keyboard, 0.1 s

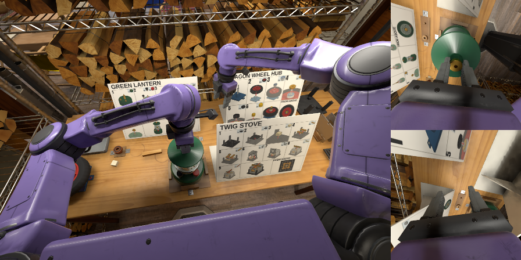R 119 492 486, 0 100 0, 53 0 -85, 58. L -35 448 230, 0 100 0, 16 0 -99, 29. Base. Camera 714, 0 84 55, 100 0 0

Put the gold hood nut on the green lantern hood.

L> e8 x10
